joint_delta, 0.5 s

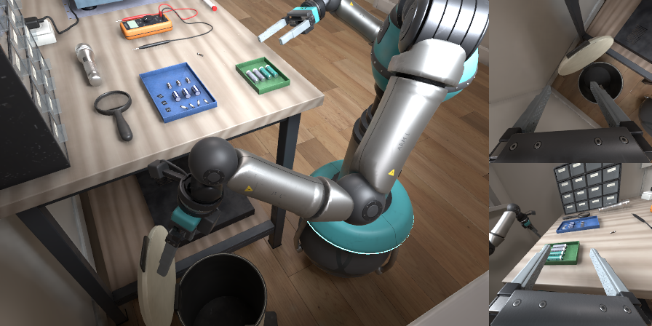R joints -15 24 15 135 -92 64 -29, 338 -95 820, 51 83 -21, 77 -55 -31, 80. L joints 7 32 29 103 22 -101 151, 364 488 688, 30 22 -93, -7 -97 -25, 80. Torso joints 70. Camera 156 729 1240, 21 -65 -73, -95 -30 0

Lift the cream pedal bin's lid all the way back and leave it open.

done
